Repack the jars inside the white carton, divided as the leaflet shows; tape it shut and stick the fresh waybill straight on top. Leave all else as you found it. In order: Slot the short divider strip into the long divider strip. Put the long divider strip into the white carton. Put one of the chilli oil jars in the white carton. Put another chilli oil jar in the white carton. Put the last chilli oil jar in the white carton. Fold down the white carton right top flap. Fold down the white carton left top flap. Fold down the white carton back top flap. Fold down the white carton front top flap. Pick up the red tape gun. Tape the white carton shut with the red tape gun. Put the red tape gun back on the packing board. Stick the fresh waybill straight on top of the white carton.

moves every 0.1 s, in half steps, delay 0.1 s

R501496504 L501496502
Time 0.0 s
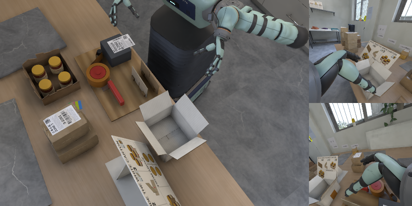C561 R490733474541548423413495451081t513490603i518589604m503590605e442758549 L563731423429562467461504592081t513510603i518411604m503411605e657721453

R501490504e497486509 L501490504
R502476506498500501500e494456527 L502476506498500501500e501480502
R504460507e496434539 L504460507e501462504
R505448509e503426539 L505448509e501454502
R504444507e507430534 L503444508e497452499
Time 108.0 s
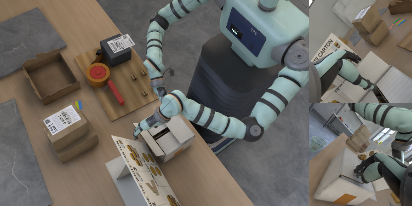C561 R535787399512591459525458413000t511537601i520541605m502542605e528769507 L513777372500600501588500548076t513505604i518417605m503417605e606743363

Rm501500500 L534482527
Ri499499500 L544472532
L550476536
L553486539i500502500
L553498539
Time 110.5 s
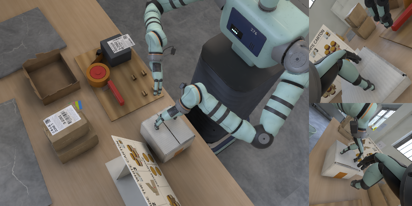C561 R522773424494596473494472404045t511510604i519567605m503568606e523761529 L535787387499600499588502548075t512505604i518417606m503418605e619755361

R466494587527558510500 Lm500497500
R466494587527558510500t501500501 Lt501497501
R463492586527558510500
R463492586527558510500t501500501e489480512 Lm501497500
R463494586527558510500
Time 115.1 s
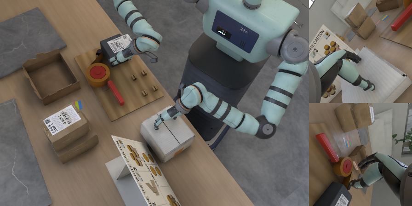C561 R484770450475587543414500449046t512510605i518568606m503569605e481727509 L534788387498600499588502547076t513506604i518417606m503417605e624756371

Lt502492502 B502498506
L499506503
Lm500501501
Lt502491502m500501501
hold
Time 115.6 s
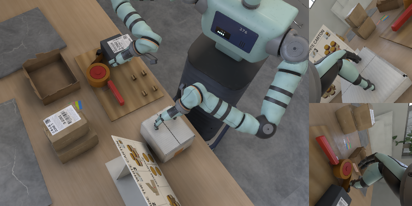C561 R484770449474587543415500448046t512510605i518568606m503569605e480727508 L534788387498600499588502548076t513505604i518417606m504417605e624756371

L499506498500500500500
hold
hold
R492530484513500508500e499508460 L499500503480512492500
R485562467527500518500e499512422 L496504506461526484500
R481570462532500521500e505514408 L493508504452530482500t500493501
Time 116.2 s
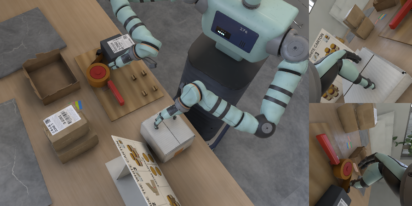C561 R482777446469580551414500448046t512510605i518568606m503569605e480728499 L534787388503599485592503539074t516504605i518417605m503417606e621754371

R481570462532500521500e511516408 L495510504451530485500
R482572464532498519500e520522409 L497510505449530487500t496492501m500499500
R482566466529498518500e525526418 L499512504448530490500t496492501
R490538478517498513500 L500512506448532494500t497493500
R499510492506498504500 L498510507448532496500
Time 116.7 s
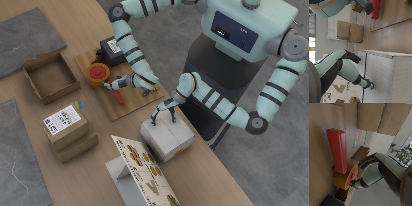C561 R476794438458558570414500449046t512510605i518568606m503569605e483732480 L533788388505583444599504514073t511502605i516416605m504417606e615751373

L499508509448530501500t502497500i503502500
L501506508452528501500t503499500
L501504504470518499500t504500501i504501500
L500502500489508499500t505501500i504501500
Lt505502500e495490497
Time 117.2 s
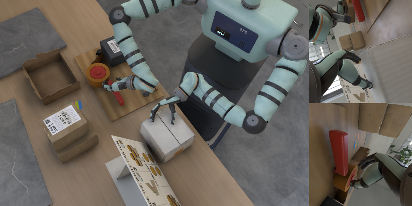C561 R476794438458557570415500448046t512510605i518568606m503569605e484733478 L532788389490556418599505491070t510500605i516418605m504417606e613750373

Lt505502500i504500500
Lt506503500
hold
Lt506504500
R504494501 Li504499501
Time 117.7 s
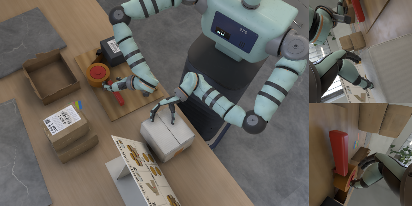C561 R476794438458557570415500448046t512510605i518568606m503569605e484733478 L532788389489556418599505490072t511502605i517418605m504417606e612749373

Lt506504500
R503496501 Lt506504499i504498500
hold
Lt506504499
hold
R498506507 Li504498500
R491524518e501510508 Li504497500
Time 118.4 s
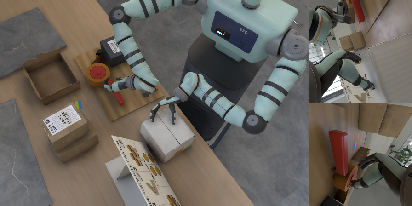C561 R476794438458557570415500448046t512510605i518568606m503569605e484733478 L532788389489556418599505490075t512504604i518418606m504417606e612749372

R488536521e501514510
R491538516e505522509 Li504497499
R496538512
R498534507498498501500
R499524504
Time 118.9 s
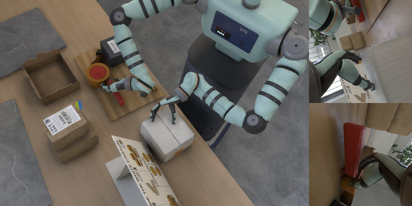C561 R473805442458557570415500448046t512510605i518568606m503569605e485739481 L532788389489556418599505490076t513505604i518417605m504417606e612748373

R501510502 Li503498499
R503500501 Lt505501500
hold
Li503498500
Rt500505500i500495500m500495500
hold
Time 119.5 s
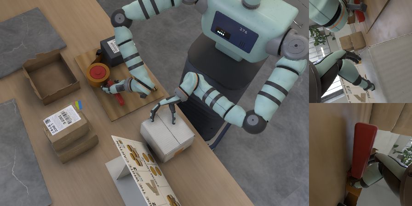C561 R473807442457558570415500448046t512510605i518568606m503569605e486740481 L532788389489556418599505490076t513505604i518417605m504417606e612748373

Ri500494500m500495500 Lt505500501
Rt500504500i500494500m500495500
Rt500505500i500494500m500495500
Ri500493500m500495500
Rt500505500i500493500m500495500
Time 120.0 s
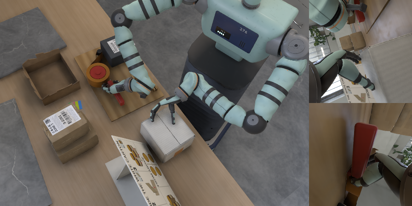C561 R473807442457558570415500448032t512516605i518560606m503562605e486740481 L532788389489556418599505490076t513505605i518417605m504417606e612748373

Rt500505500i500493500m500495500
Rt500506500i500493500m500495500 Li502499500
Rt500506500i500498500m500495500 Lt505500499
Rt500501500i500499499m500495500
Rm500494500
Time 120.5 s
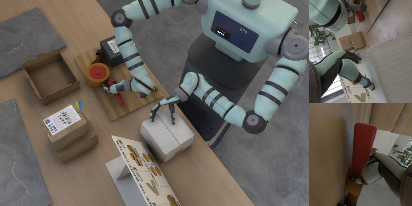C561 R473807442457558570415500448020t512522605i518553607m503554605e486740481 L532788389489556418599505490075t513505605i518417605m504417606e612748373

Rt501514496i499487496m500496498
Rt503527490i499480493m500493496
Rt505537483i498475489m501490494
hold
R502484499
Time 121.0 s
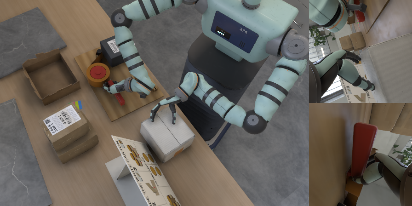C561 R473807442457558570415500448016t513523605i520551606m503552605e486740481 L532788389489556418599505490076t513505604i518416605m504417606e612748372

R497458497t504534484 Lt505499501
R494430496
R496408495e482422489 Lt505498501i503499500
R501400496i497477489m499486493e484398478 Li503499500
R506402492503496501500t509533485e491400480
